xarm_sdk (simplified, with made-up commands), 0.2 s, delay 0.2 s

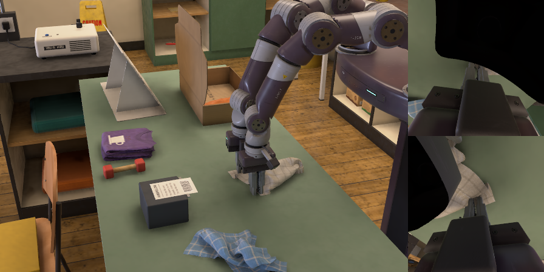R 492 -36 14, 0 0 -100, 100 -10 0, 8. L 487 85 14, -3 1 -100, -100 1 3, 10. Base. Camera 917 1208 815, -21 -86 -47, -97 24 -1
right.set_servo_cartesian([492.2, -36.5, 13.8, -179.9, -0.1, 84.3])
right.set_gripper_position(71)
left.set_servo_cartesian([487.3, 84.7, 13.7, 178.3, 0.4, -90.8])
left.set_gripper_position(92)
base.move(0.0, 0.0, 0.0)

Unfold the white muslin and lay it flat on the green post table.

right.set_servo_cartesian([491.9, -36.5, 11.0, -180.0, 0.2, 84.3])
right.set_gripper_position(25)
left.set_servo_cartesian([482.1, 84.6, 11.6, 178.3, 0.4, -90.8])
left.set_gripper_position(44)
base.move(0.0, 0.1, 0.0)
